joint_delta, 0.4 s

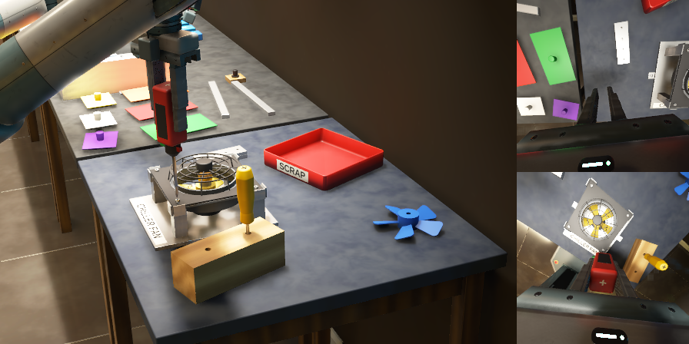R joints 128 27 -108 121 -60 75 -122, 454 -78 239, 0 0 -100, 46 -89 0, 42. L joints 92 57 -84 119 95 -96 70, 518 297 129, 0 0 -100, 12 -99 0, 22. Torso joints 603. Base. Camera 139 -1435 777, 30 86 -42, 94 -35 -3

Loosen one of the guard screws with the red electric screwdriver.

R519462519459537514497490 L499501500501499501500500 B500500500
